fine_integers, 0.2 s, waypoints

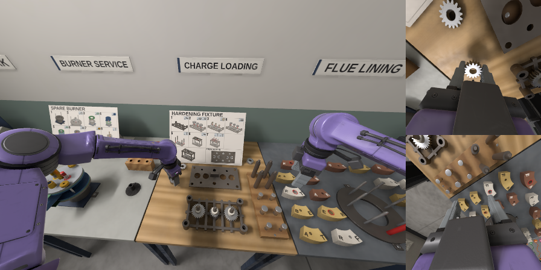R 440 -310 1067, 0 0 -100, 92 -39 0, 66. L 504 174 891, 0 0 -100, -70 -72 0, 38. Base. Camera 136 7 1483, 77 5 -63, 7 -100 0
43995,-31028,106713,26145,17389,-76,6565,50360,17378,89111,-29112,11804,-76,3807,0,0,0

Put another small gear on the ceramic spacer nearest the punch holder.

43977,-31111,106688,26151,17393,-61,6565,47721,11984,91599,-29263,11421,-73,2807,-4,0,5
